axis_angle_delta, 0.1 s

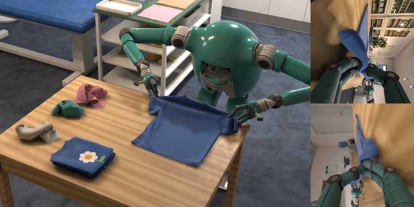R 500 -181 825, 69 70 -20, -16 -13 -98, 0, tips 0 -2 142, 12 7 145, -12 9 146. L 500 201 825, 70 -68 -21, 15 -15 98, 0, tips 0 4 142, 12 -7 145, -12 -7 145. Base. Camera 2141 620 1978, -75 -37 -55, -46 89 2

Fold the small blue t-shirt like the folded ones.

right position: -0.1 0.4 0.0; rotation: 0.38 -0.92 0.00 1.0; thumb: 0.0 2.0 -1.3; index: 0.0 -1.9 -1.0; middle: 0.0 -2.1 -1.1
left position: -0.1 -0.3 0.0; rotation: -0.60 -0.69 -0.41 1.2; thumb: 0.0 -1.9 -1.2; index: 0.0 1.8 -0.9; middle: 0.0 1.9 -0.9
